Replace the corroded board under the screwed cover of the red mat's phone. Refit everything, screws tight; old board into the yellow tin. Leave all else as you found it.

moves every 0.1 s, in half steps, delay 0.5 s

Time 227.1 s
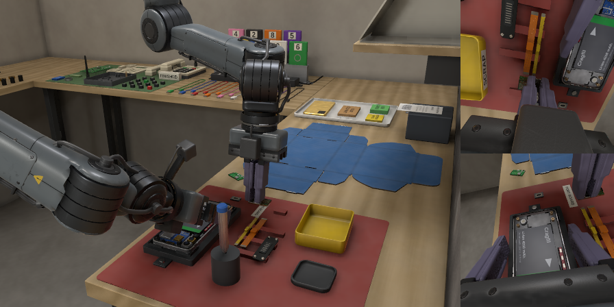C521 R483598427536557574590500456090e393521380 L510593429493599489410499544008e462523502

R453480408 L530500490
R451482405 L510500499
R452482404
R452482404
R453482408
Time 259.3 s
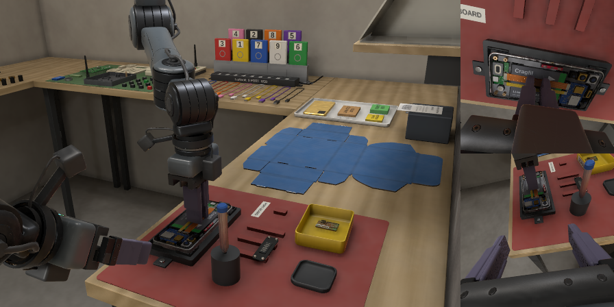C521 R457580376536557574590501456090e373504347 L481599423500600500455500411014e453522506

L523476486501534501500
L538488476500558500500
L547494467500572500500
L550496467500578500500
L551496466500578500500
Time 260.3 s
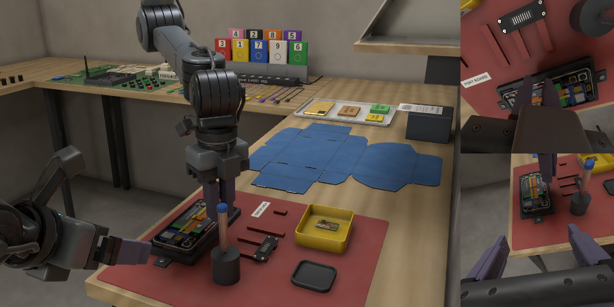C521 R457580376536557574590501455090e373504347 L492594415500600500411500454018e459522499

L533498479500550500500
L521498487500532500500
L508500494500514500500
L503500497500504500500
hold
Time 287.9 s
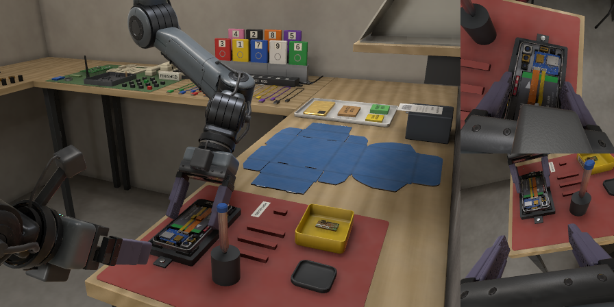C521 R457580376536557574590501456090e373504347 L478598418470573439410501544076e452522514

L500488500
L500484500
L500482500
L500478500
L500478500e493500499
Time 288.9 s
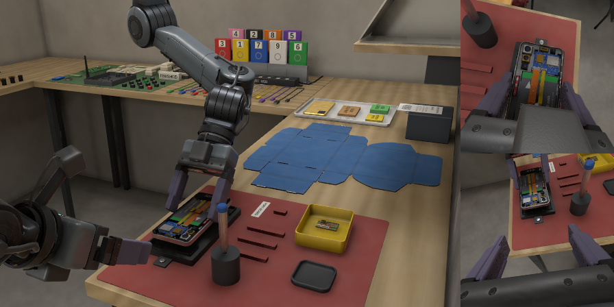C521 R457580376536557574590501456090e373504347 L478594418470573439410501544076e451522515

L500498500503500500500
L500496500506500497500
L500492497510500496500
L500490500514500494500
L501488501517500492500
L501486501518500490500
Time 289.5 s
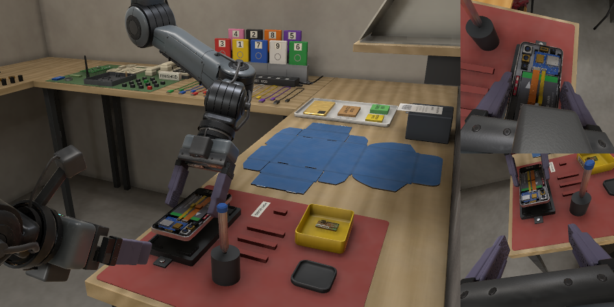C521 R457580376536557574590501456090e373504347 L478592418470573439410501544076e451522515

L500484500520500489500
L501484501521500490500
L500486503521502490500
L503486503523502489500
L506486506523502489500
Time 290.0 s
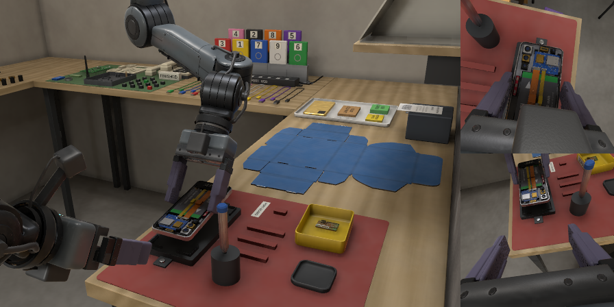C521 R457580376536557574590501456090e373504347 L478590418474581447410500544076e450522514

L507486507523506489500
L514488511521510487500
L523488514521512487500
L531488517520512489500
L535488518520512489500
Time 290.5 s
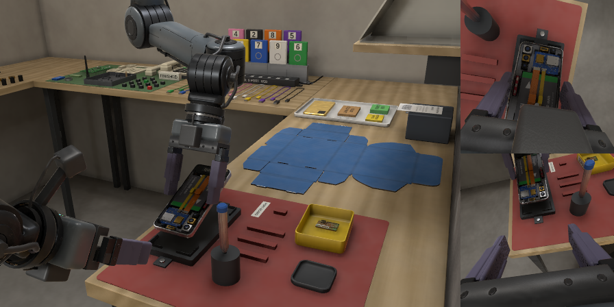C521 R457580376536557574590501456090e373504347 L479586419483592465411500545076e451522511

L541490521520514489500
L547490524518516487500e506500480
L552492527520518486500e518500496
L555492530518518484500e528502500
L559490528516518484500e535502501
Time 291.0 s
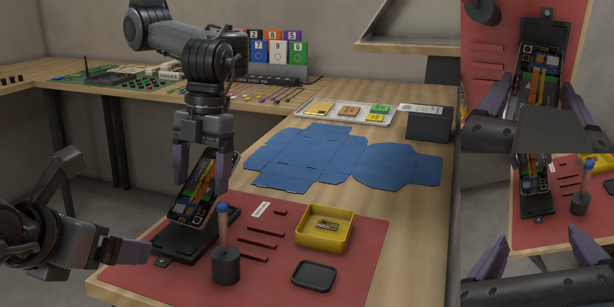C521 R457580376536557574590501456090e373504347 L484583422492599486415501553076e451523502

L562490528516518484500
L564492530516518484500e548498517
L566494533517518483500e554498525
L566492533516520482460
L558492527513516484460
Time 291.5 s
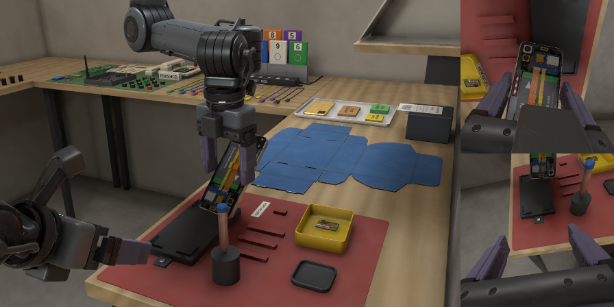C521 R457580376536557574590501456090e373504347 L497581429504600504424500565076e454522497

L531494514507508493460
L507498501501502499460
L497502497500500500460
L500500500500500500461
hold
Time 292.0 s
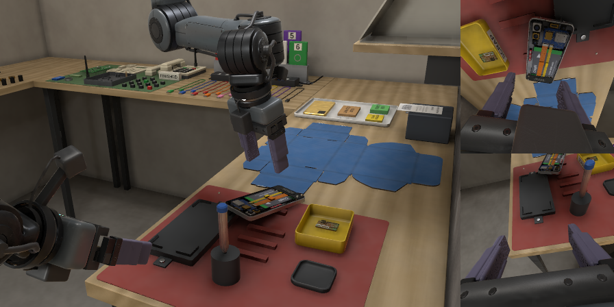C521 R457580376536557574590501455090e373504347 L515578438522596517438500578066e468522501

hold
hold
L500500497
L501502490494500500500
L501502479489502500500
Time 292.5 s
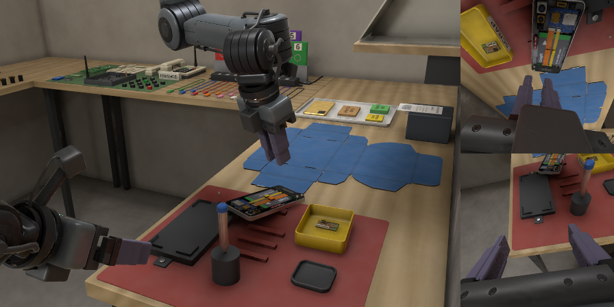C521 R457580376536557574590501456090e373504347 L519578439525595519440500580010e471521502

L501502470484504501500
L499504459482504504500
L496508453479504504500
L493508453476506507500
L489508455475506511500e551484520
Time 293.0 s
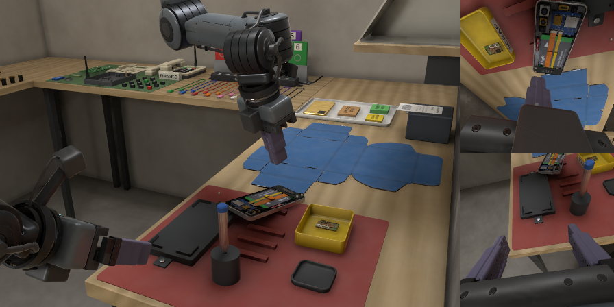C521 R457580376536557574590501456090e373504347 L519578438525595516441502580000e472521503

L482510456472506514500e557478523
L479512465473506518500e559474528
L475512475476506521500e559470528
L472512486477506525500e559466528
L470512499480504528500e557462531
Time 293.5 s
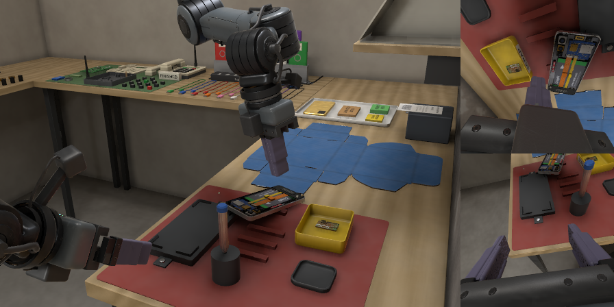C521 R457580376536557574590501456090e373504347 L518579426521598496444515581000e482519506

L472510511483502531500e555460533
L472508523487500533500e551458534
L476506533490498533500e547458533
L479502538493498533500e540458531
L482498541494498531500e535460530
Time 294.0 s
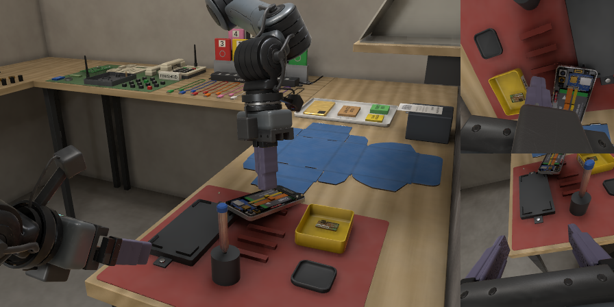C521 R457580376536557574590501455090e373504347 L511583419502596473444523580000e498511512

L486494542496496530500e530462527
L487494541499496527500e524466524
L491494537500496523500e518472518
L494492528500496517500e514478514
L496494521500496514500e510484513
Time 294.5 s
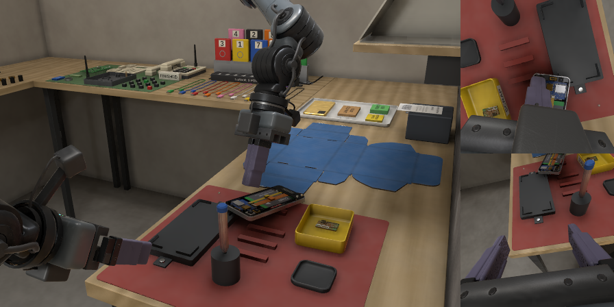C521 R457580376536557574590501456090e373504347 L504584426474589463438514577000e511500521

L497496514500498508500e507490507
hold
hold
L506508500496500504540
L516516501493500507540
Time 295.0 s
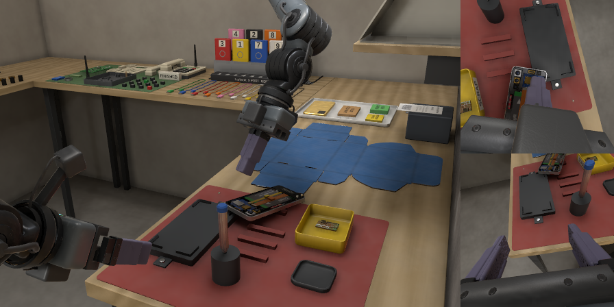C521 R457580376536557574590501456090e373504347 L502582436457581461433501574000e517491527

L520520503492500508540
L520520503492500508540
L520522503493500510540
L520522503492500511540
L518520501490500510540
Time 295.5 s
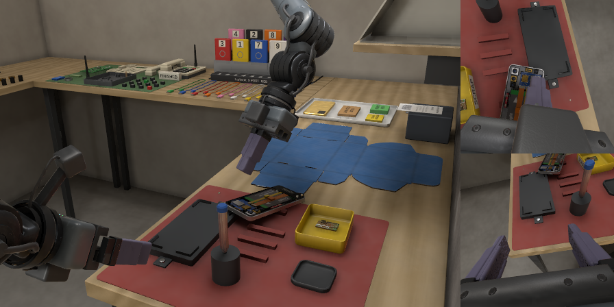C521 R457580376536557574590501456090e373504347 L502583438454579459432499574000e518490528

L518520504492500508540
L514518503494500506540
L508516500497500503527
L503516500
L500516500
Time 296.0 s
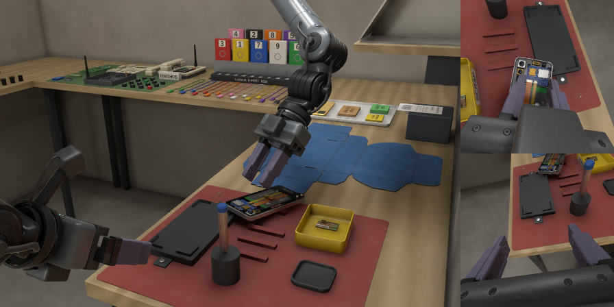C521 R457580376536557574590501455090e373504347 L508589438447570453433499574042e518492523

L500510500
hold
hold
hold
hold
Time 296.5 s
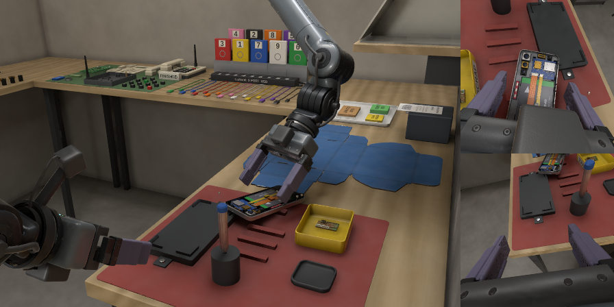C521 R457580376536557574590501456090e373504347 L511594439444566450433499574091e518494517

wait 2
L500508500
L501516501
L500520500
L500518500
L500514500
L500512500
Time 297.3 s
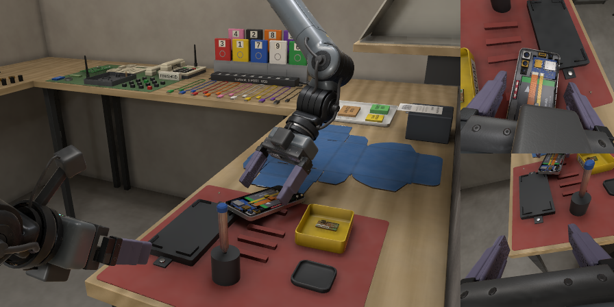C521 R457580376536557574590501456090e373504347 L511595439444566450433499574091e517495516

hold
hold
L501500501
hold
hold
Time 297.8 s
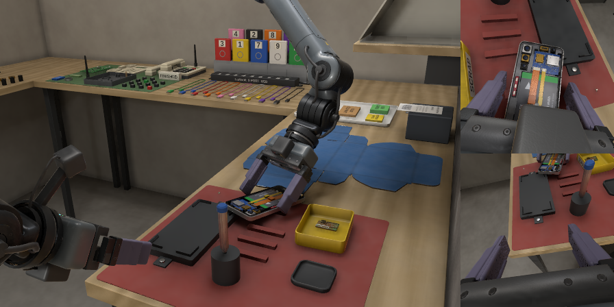C521 R457580376536557574590501456090e373504347 L511600439444566450433499574091e516497513

hold
L500500500500500500497
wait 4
L500500500499500501497
hold
L500500500500500500497
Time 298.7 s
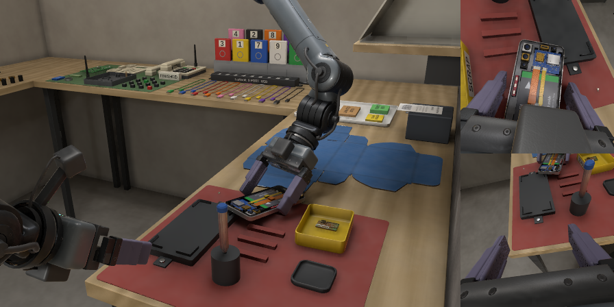C521 R457580376536557574590501456090e373504347 L511600439444566450433499574091e516497512

hold
L500500500500500500497
hold
L499500501500500500497
hold
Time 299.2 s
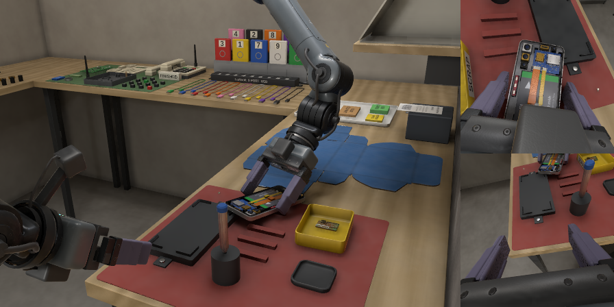C521 R457580376536557574590501456090e373504347 L511600439444566450433499574082e516497511

L499502501501500501497
hold
hold
hold
hold
